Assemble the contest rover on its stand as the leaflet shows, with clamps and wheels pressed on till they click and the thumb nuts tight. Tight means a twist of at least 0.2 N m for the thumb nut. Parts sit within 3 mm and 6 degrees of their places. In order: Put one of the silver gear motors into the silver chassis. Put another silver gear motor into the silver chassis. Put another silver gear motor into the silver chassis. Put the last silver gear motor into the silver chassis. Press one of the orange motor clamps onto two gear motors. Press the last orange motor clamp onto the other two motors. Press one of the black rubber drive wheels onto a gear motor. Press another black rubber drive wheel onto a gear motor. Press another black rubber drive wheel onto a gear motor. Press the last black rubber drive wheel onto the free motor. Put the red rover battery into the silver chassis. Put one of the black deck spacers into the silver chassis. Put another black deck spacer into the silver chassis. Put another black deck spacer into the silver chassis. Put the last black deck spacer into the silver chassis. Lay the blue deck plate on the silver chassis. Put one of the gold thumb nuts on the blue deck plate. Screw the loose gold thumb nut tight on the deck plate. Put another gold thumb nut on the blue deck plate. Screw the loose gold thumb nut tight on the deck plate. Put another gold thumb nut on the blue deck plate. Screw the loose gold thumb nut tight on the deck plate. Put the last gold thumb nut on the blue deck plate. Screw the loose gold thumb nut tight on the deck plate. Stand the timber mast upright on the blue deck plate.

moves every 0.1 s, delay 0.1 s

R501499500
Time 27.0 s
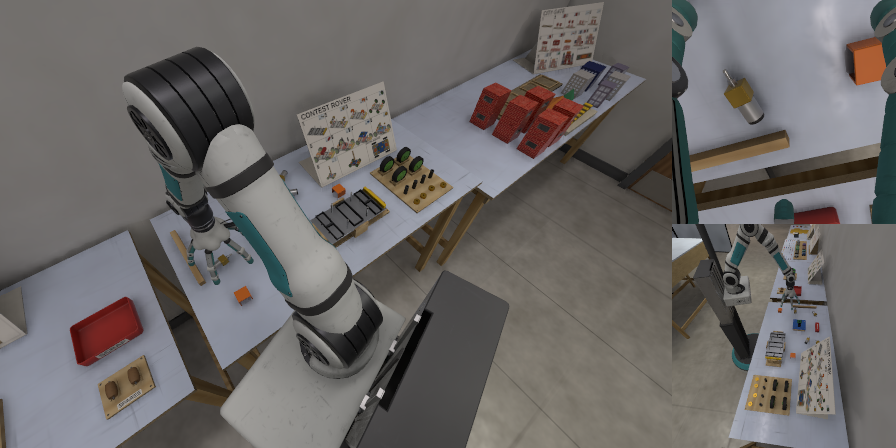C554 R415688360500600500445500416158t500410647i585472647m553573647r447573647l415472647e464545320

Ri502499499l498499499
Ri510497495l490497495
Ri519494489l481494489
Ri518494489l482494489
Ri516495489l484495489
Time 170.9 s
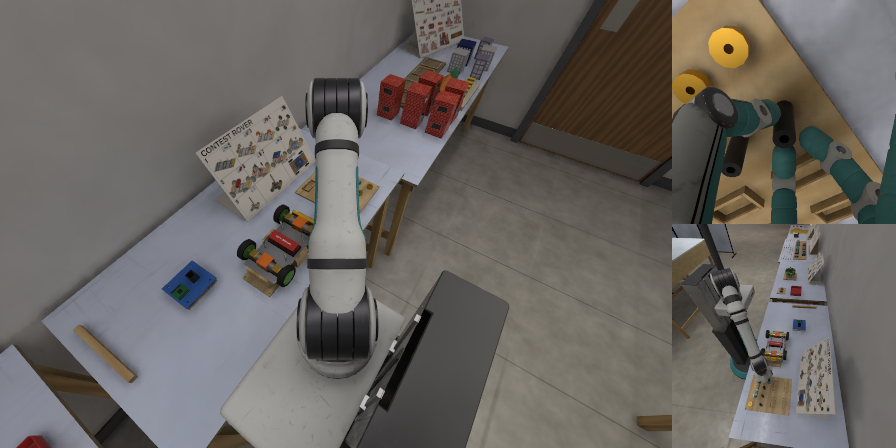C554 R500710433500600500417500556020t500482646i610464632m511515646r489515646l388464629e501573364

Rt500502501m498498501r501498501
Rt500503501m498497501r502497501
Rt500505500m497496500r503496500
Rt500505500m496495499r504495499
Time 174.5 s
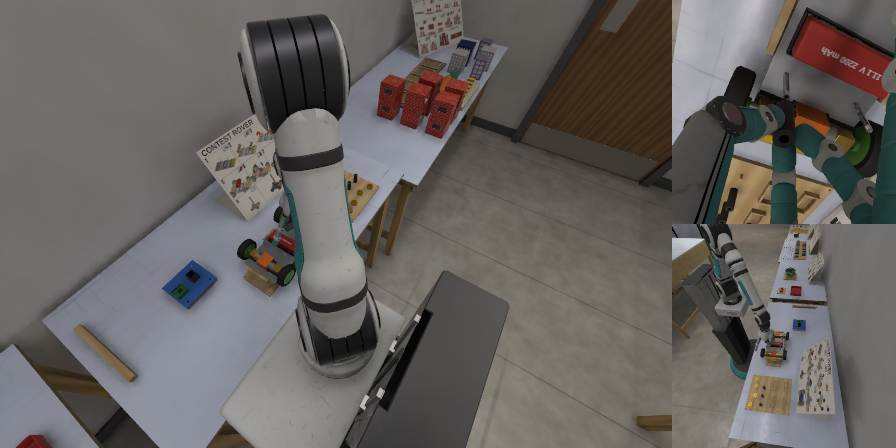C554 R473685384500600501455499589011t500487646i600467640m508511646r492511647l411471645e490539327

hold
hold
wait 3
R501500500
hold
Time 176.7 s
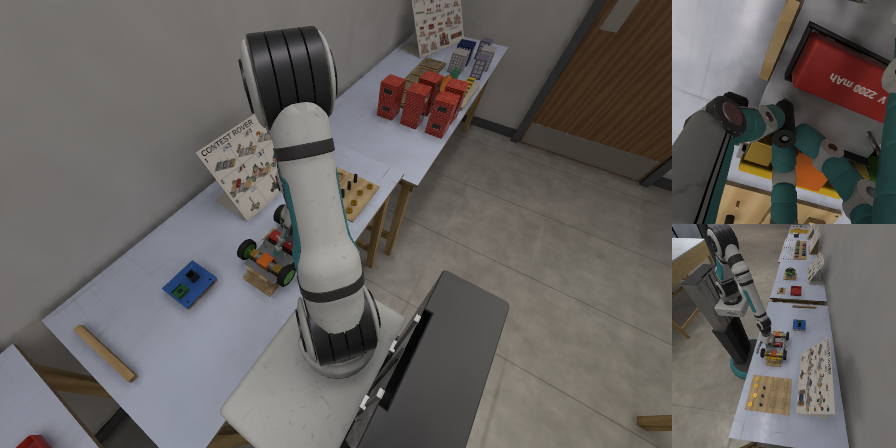C554 R472698383501600501455499589011t500487646i600467640m508511647r492511647l411471645e486546338

hold
hold
hold
Rt500506497m498496498r502495497
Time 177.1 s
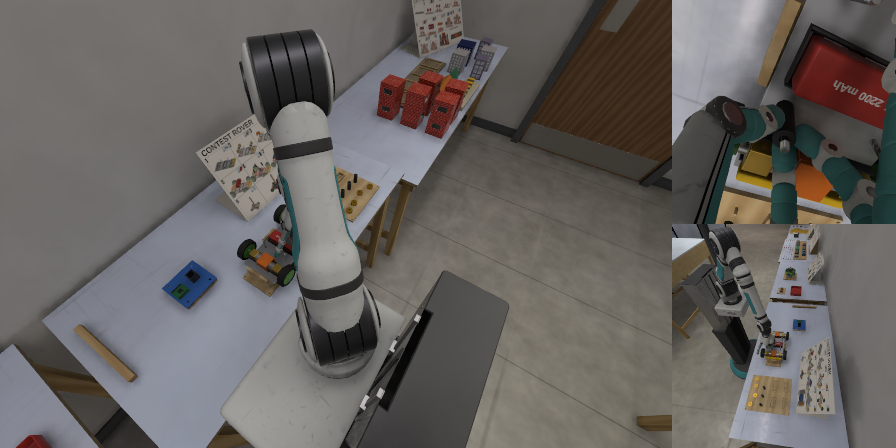C554 R473699384500600502455499589011t500487646i600467640m509511647r492511647l411471645e486546338

Rt500499500m500499500r500499500
Rm500501500r500501500
Rm501501500r499501500
Rt500500499
Rt500499500i501500499m501501500r499501500l498499499
Rt500495500m503504500r497504500l497499499
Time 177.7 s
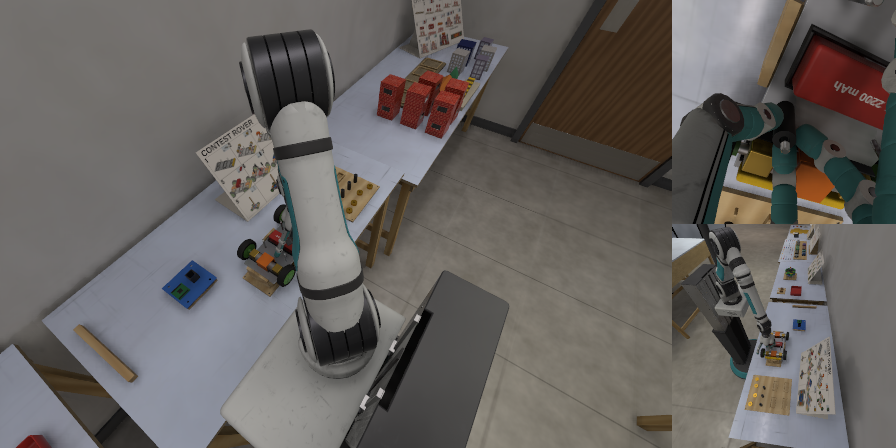C554 R473699383500600501455499589015t500485646i600468640m510512647r491513647l411471645e486546338

Rt500494500i507498494l487496493
Rt500496500i510497492l484495490
Ri510497492m501502500l485495490
R500497500i507498494l489496492
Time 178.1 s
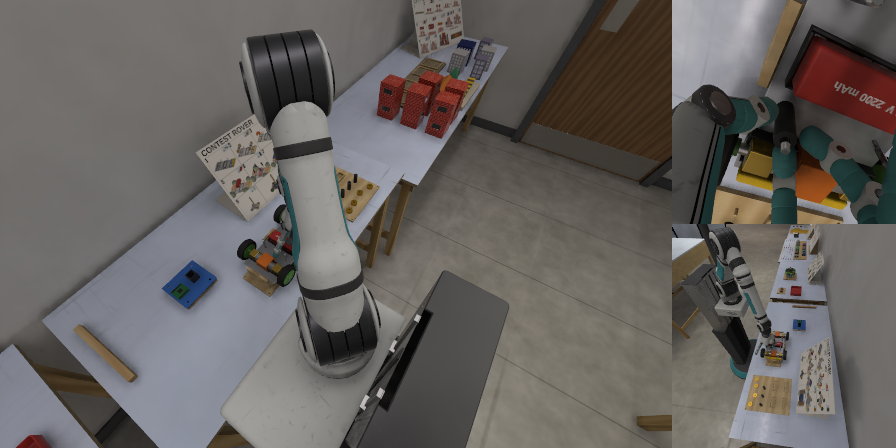C554 R473700383500600501455499589024t500480646i608465633m512516647r488516647l396466636e486546338

R500492500i504498496l492498494
R501486499l495499496
R501480499
R505480506500504500500t500499500i501500499m501501500r499501500
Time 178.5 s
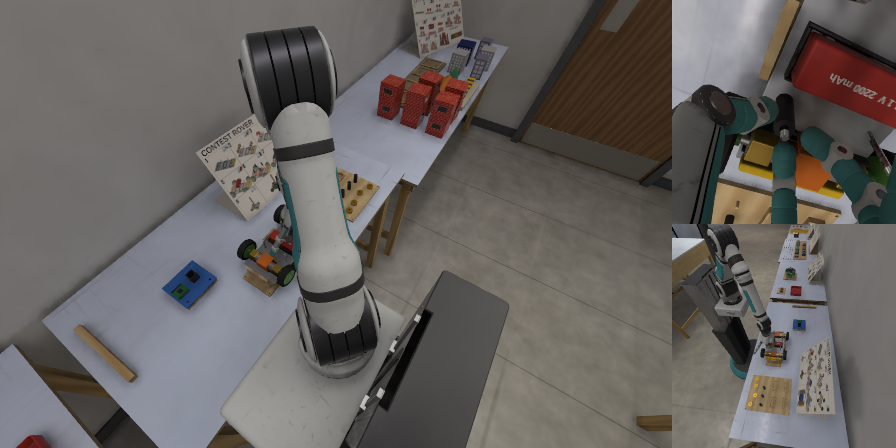C554 R473694383500600502455499589025t500479647i612463630m512516647r488517647l388464630e488543334

R511485518500512500500
R518490530499520500500
R523492539499526500500t500499500m500501500
R526494543500529500500
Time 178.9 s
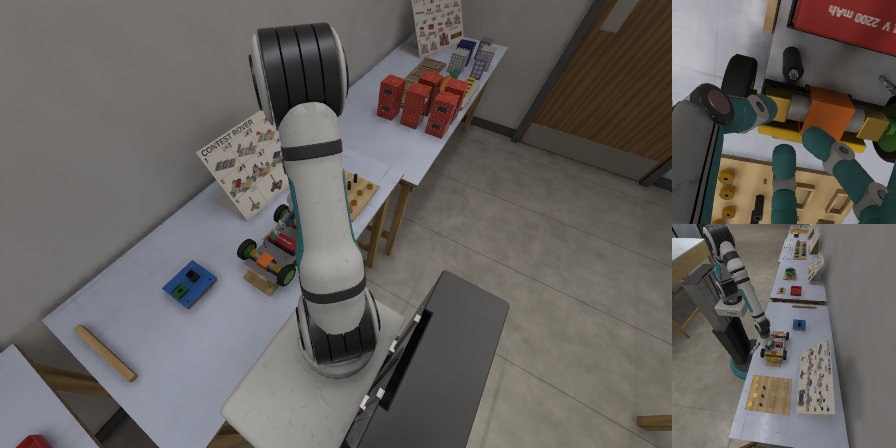C554 R479689396501600501482500598027t500478647i612463629m513517647r487517647l388464630e492544336

R527497544500530500500
R527499544500530500500
R527499545500530500500
R527500545501530500500
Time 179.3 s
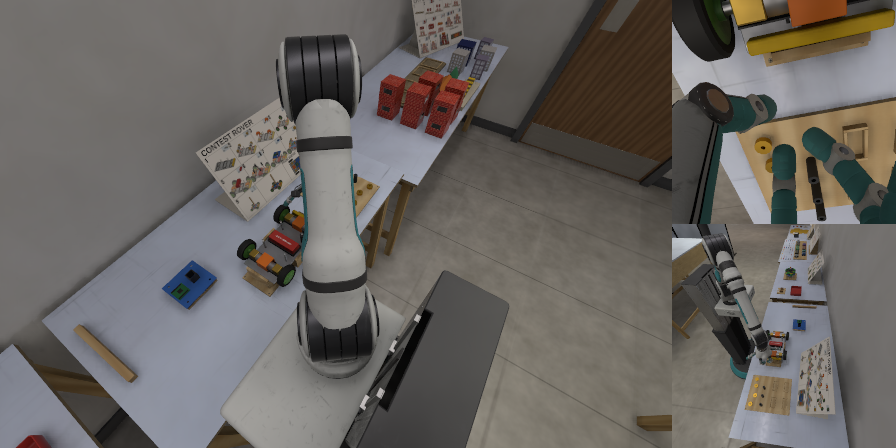C554 R491688415500600499527500596028t500478647i612463629m513518647r487518647l388464630e497551346

R527501544501530500500
R525507540501528500500
R522518536500525500500
R519526531500521500500
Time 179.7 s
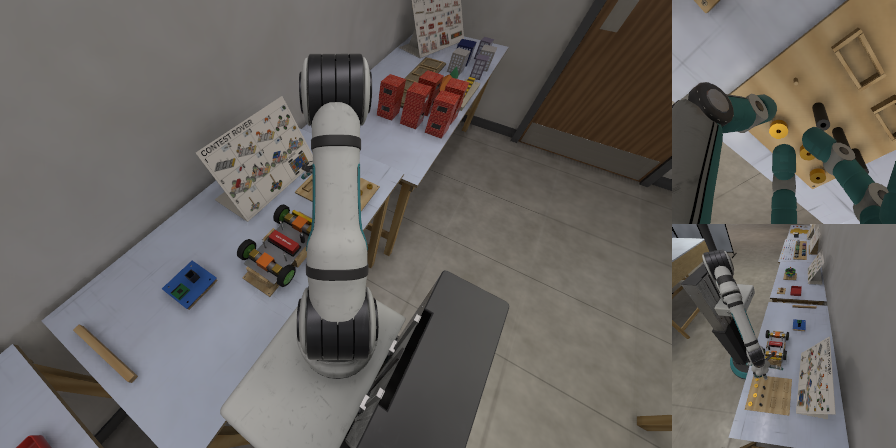C554 R502692434500600499565501576028t500478647i612463629m513518647r487518647l388464630e501563357

R515528525501517500500
R511524518501513500500
R508517512501509499500
R505510506501505499500
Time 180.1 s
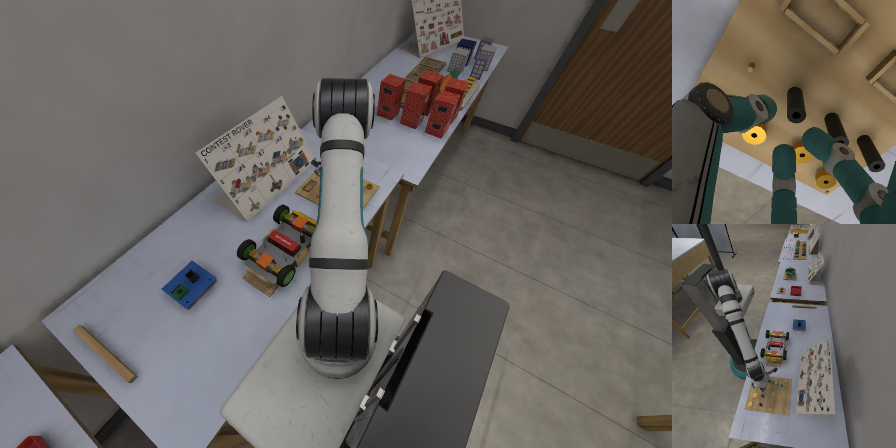C554 R507703443500600499579501561028t500478647i612463629m513518647r487518647l388464630e504575365

R502503502
hold
R500499499501500500500
R500499498
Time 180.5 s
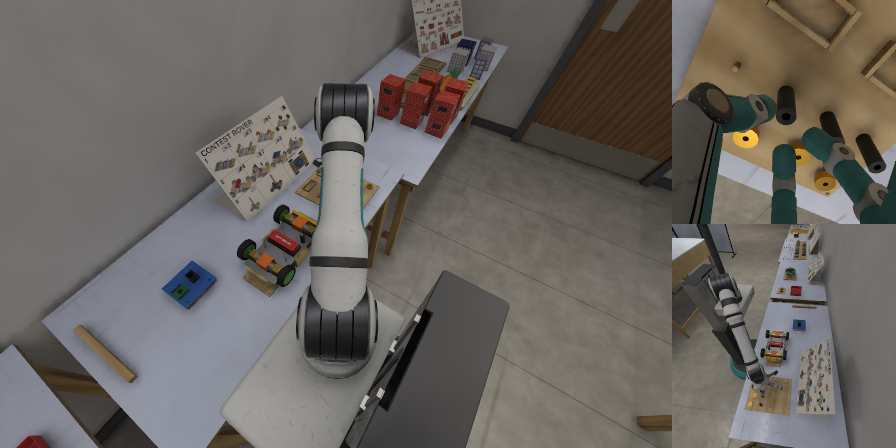C554 R507704444500600500580500560028t500478647i612463629m513518647r487518647l388464630e504576366

hold
R500502499
R499508500
R499512500t500503500m498497500r502497500
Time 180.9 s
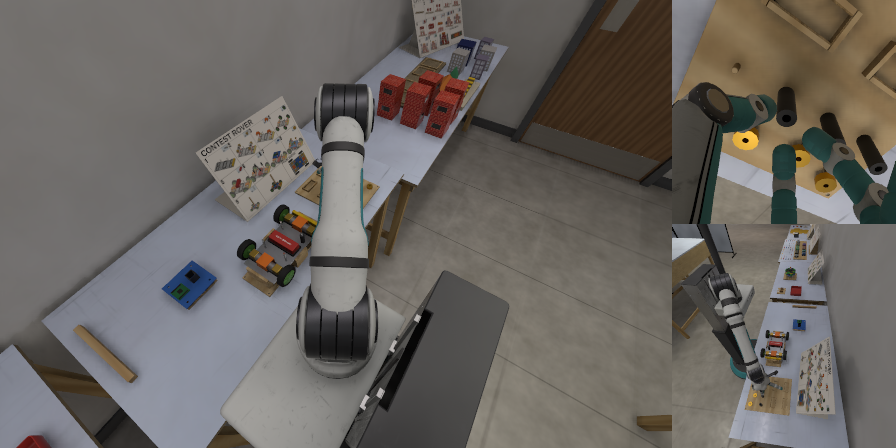C554 R507706444500600500580500560028t500478647i612463629m513518647r487518647l388464630e504577367

R500512500t500502499m499498499r501498499
R500509499t500505498i498501502m497496498r503495498l501500501
Rt500502500i501500500m499498500r501498500l500499499
Rt500501500i500500501m499499500r501499500
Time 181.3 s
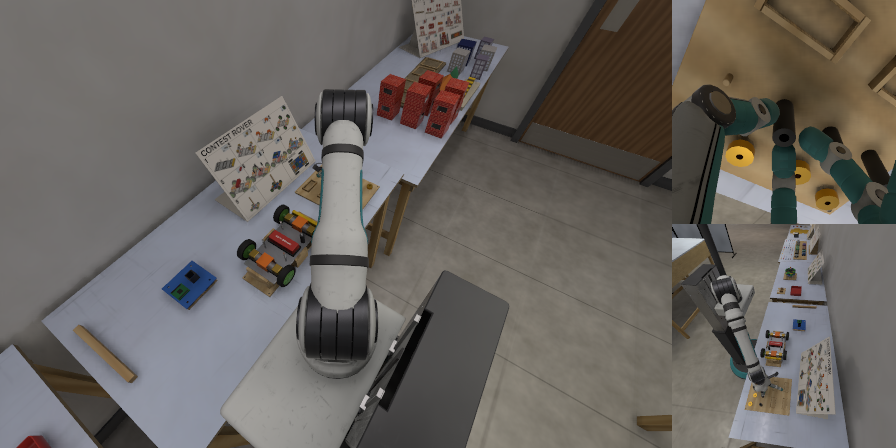C554 R507710444500600500580500560020t500482645i612464630m511515646r490514646l388464630e504580368

Rt500504498i496501503m498497498r503497498l502500501
Rt500501501i499500500m499499500r501498500l497499497
Rt500502502m498497501r502497501l496499496
Rt500501502m499499502
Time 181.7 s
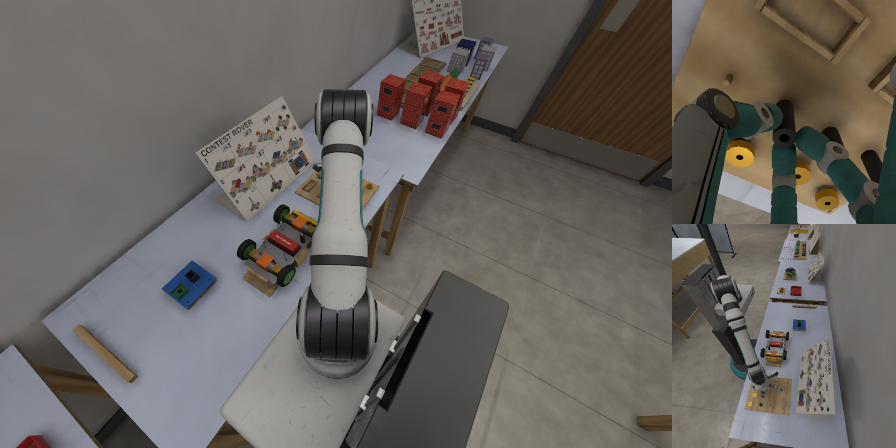C554 R507710444500600500580500560016t500484646i608465634m510513646r491512646l391464633e504580368

Rt500504500m498497500r503497500
Rt500506500m497496500r503495500
Rt500501500m498497500r501499500
Rt500504497i504499496m497497497r503496497l497499497
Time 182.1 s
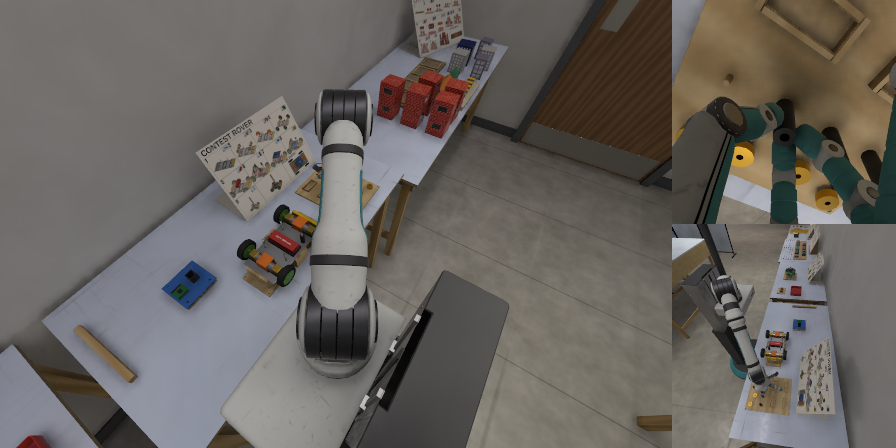C554 R507710444500600500580500560012t500486648i608465634m508512648r492511648l391464633e504580368

Rt500508494i501500499m495494495r505493494l499500499
Rt500512493i498501502m494492494r507492494l503501502
Ri496501503l505502504
Ri496501503r506493495l504502504
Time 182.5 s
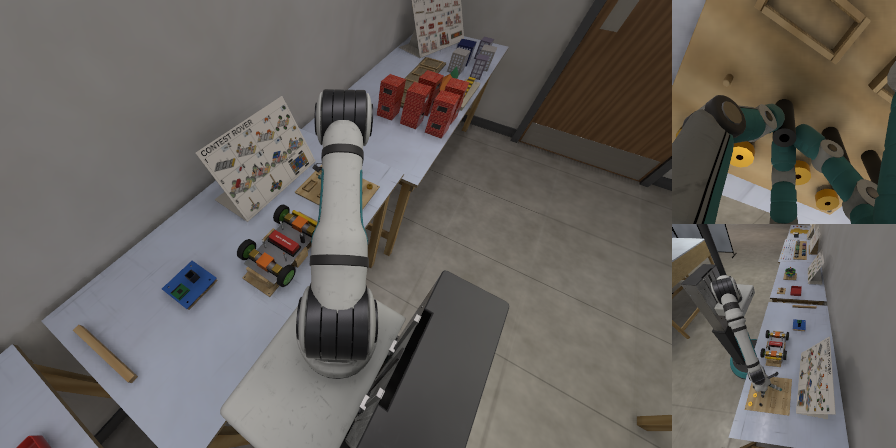C554 R507710444500600500580500560010t500487646i605466636m508511646r493510647l397466638e504580368

Ri496501503l502501502
Ri495502504
hold
Rt500510494i498501501r506492494l501500501
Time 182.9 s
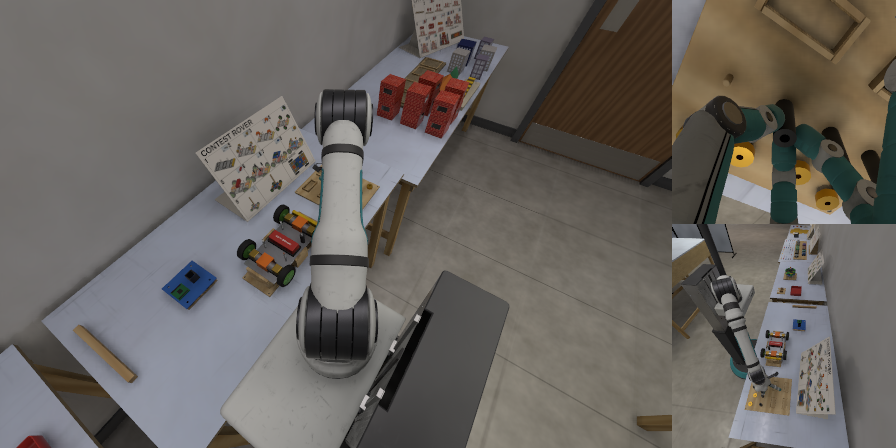C554 R507710444500600500580500560010t500487646i600468640m508511646r493510647l400468640e504580368

hold
hold
R500498498
hold
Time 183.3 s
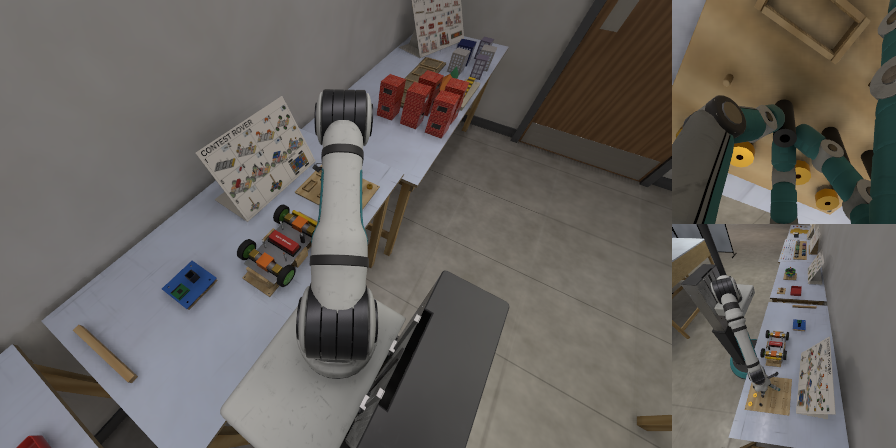C554 R507710444500600500580500560010t500487646i595469643m508511646r493510646l400468640e504580368

hold
hold
R500494498
R500489498
R500482499
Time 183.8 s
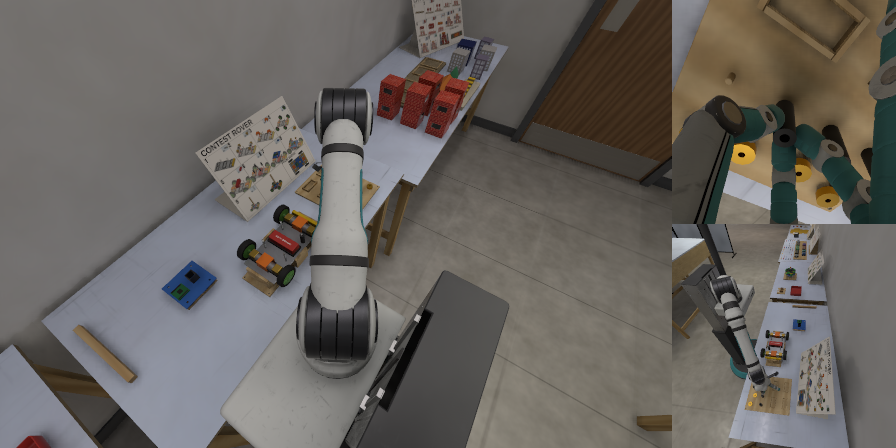C554 R507708444500600500580500560010t500487646i595469643m508511646r493510646l400468640e504578367

R500477498
R498471497
R495466494500501501500
R491461490500502501500
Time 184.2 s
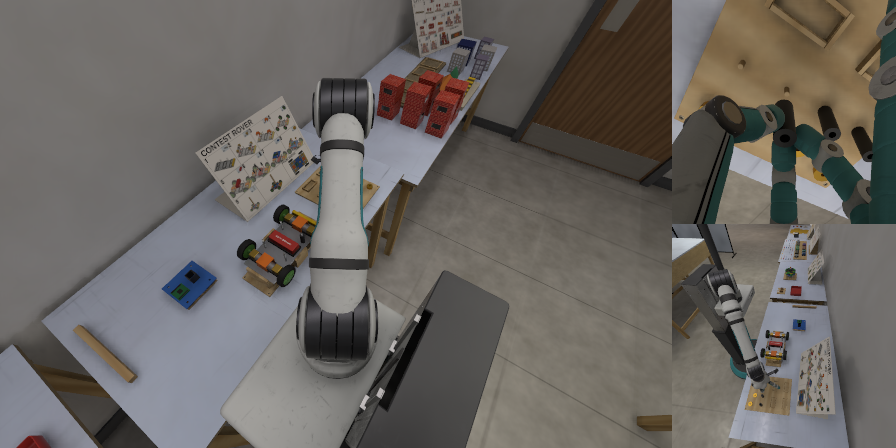C554 R506696443500600500581500559010t500487646i595469643m508511646r493510646l400468640e504570362

R487459487500503500500
R480467481500505500500
R473477475500507500500
R467488469500508500500
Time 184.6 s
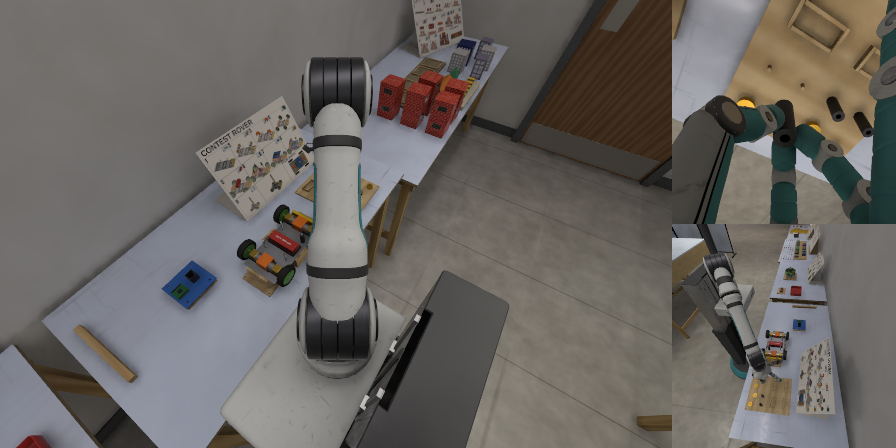C554 R497682435500600501585500553010t500487646i595469643m508511646r493510646l400468640e500558353

R463495465500508500500m493493494r506493495l501500500
R461499463500509500500
R461499463500509500500l502501501
R461499463500509500500l504502503
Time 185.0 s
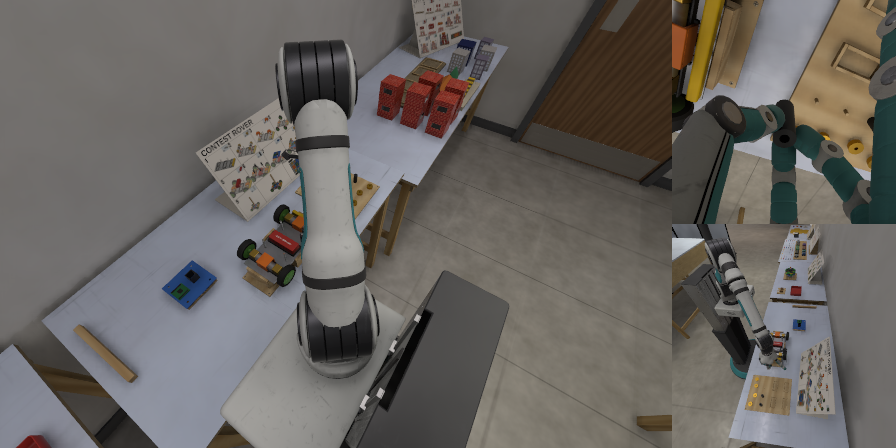C554 R481682420500600501591499541010t500487646i595469643m508511646r493510646l402468640e492550344

R461499464500509501500t500509495l505502503
R461499464500509501500
R463499464499509500500l501500500
R467502468499508500500l501500500
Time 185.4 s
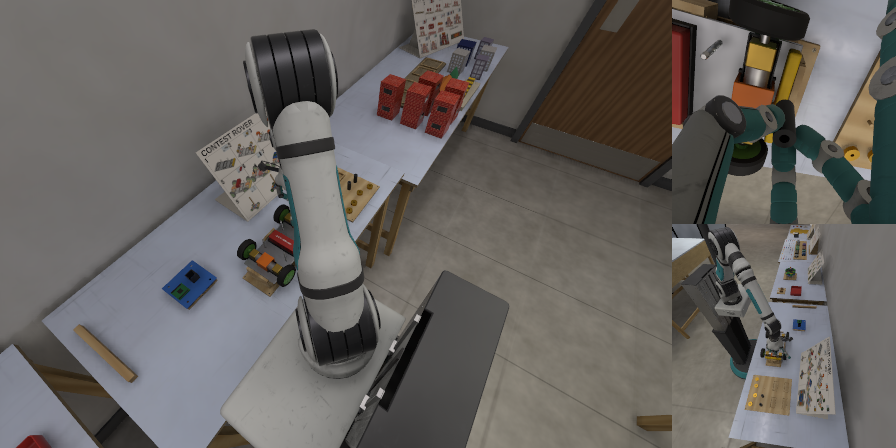C554 R463682404501600501596499528010t500487646i595469643m508511646r493510646l406470643e486545336

R472506474500507501500m494493495l502500501
R481508481500505501500l503501501
R488507488500503500500
R495504494l502501501
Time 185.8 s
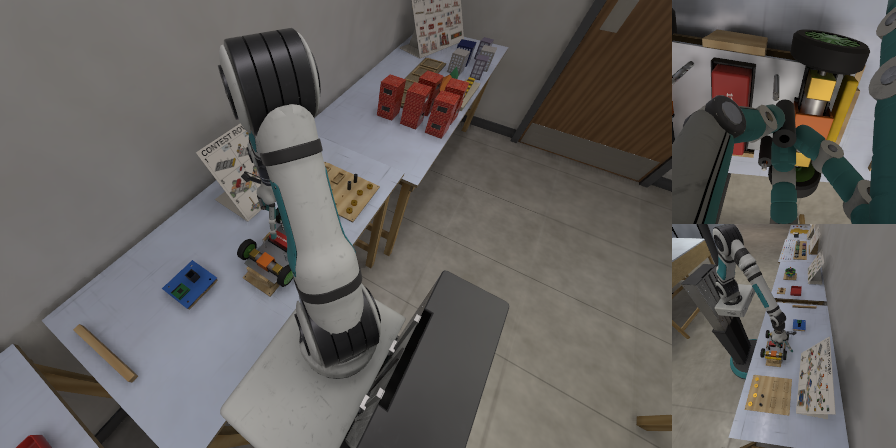C554 R454685396501600502598499520010t500487646i595469643m508511646r493510646l409470644e481545334

R499501498
hold
R501499499500500501500
hold
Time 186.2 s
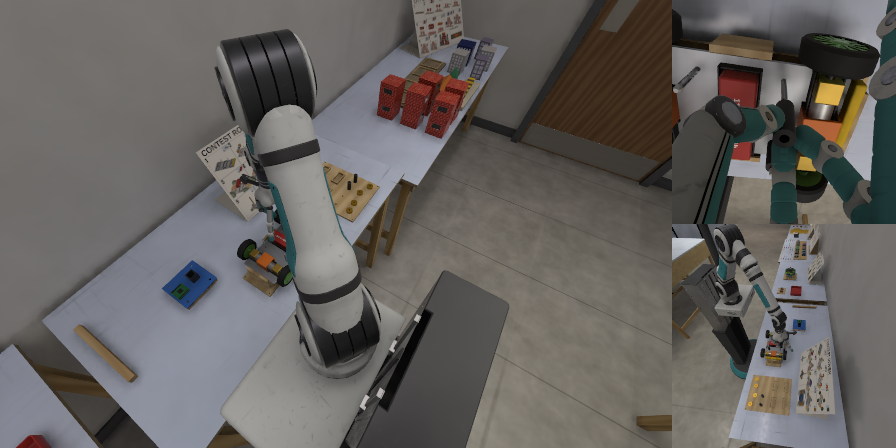C554 R454685395500600501598499520010t500487646i595469643m508511646r493510646l410471645e481545334

hold
hold
hold
R502500500
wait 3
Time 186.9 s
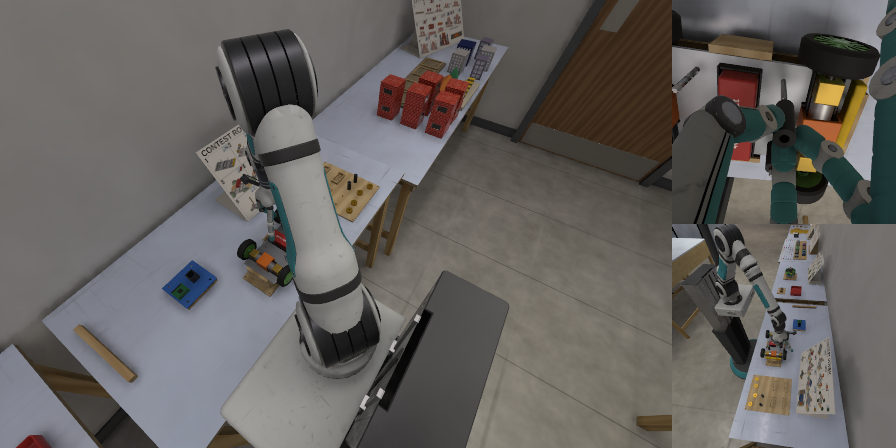C554 R454685396500600501598499520010t500487646i595469643m508511646r493510646l410471645e481545334

R500501499499500499500
R500504500497500499500
R501505500
R501506499
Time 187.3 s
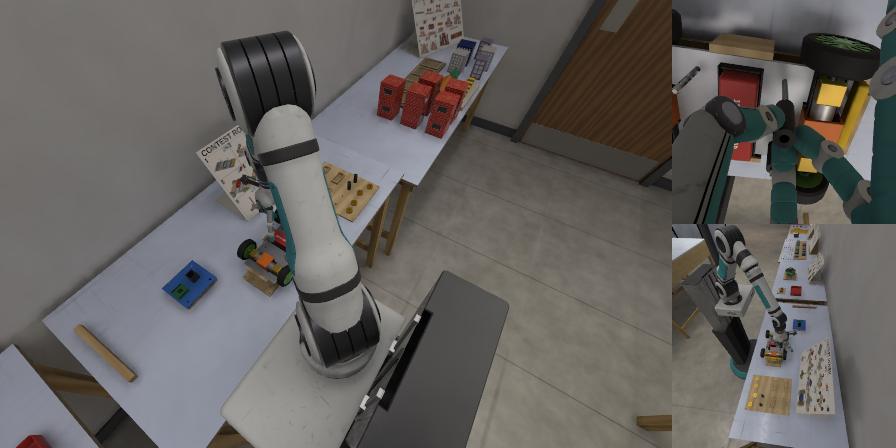C554 R454687396501600499598499520010t500487646i595469643m508511646r493510646l410471645e480547336

R501510499
R501515499
R501517500
R501518499
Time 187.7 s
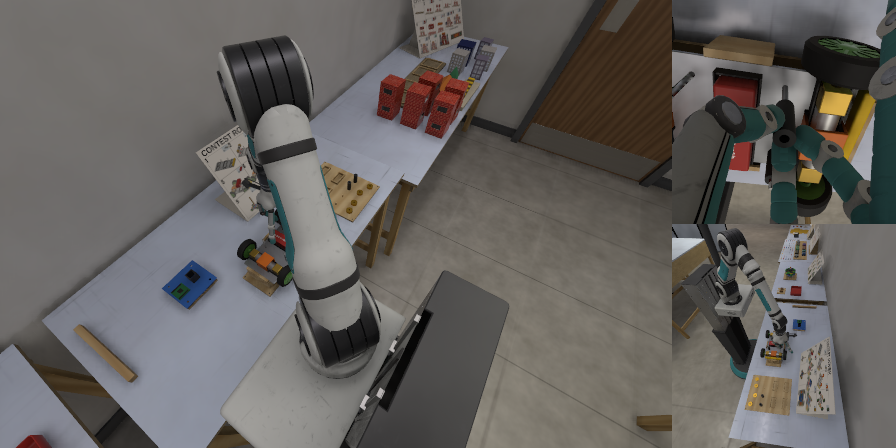C554 R454692396501600499598499520010t500487646i595469643m508511646r493510646l410471645e479550340

R501517499
R501514499
R500507500
hold
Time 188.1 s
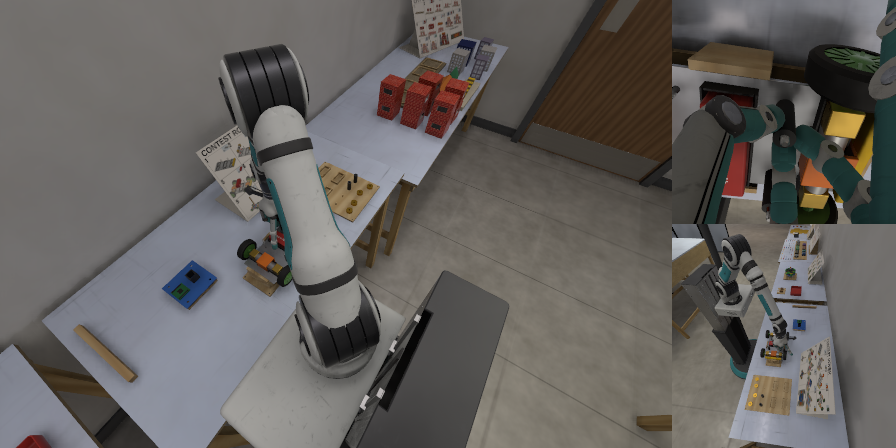C554 R454699395501600499598499520010t500487646i595469643m508511646r493510646l410471645e477553343

R501499499
hold
Rt500507496i504499498m495495497r505494496l501500500
Rt500502499i501499499m498498499r502498499
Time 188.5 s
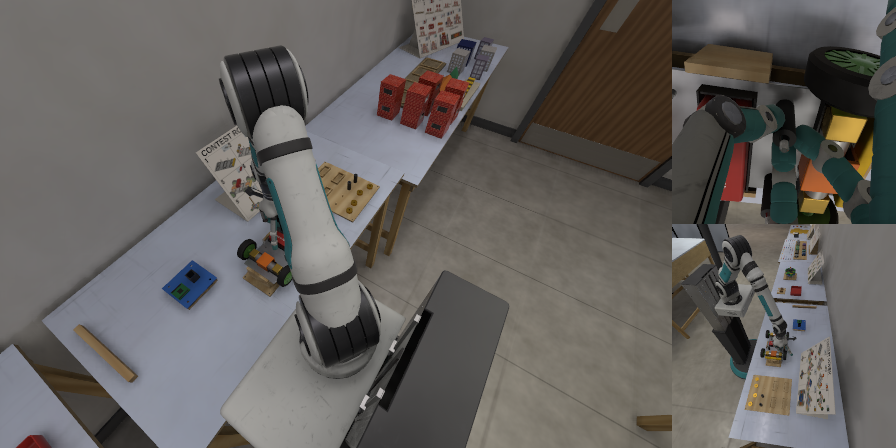C554 R454699396501600499598499520010t500487646i595469643m508511646r493510646l410471645e477553343

Rt500499500i499500500m500501500r500501500l499500500
Ri499500501l499500500
Rt500499500i497501502m501501500r499501500
hold
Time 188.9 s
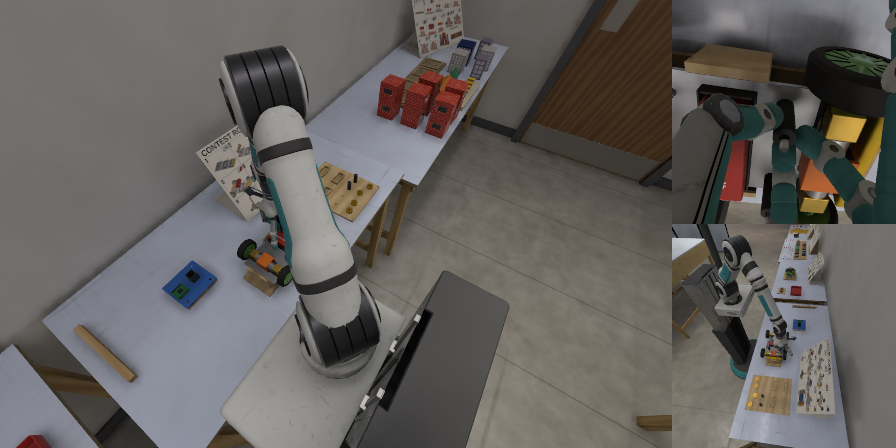C554 R454699396501600499598499520014t500485647i595469643m509512647r492511647l410471645e477553343

Rt500497500i502499499m502503500r497503500l496499498
Rt500495500i509497494m503504500r497505500l490497494
Ri512496491l487496492
Ri508498494l487496491
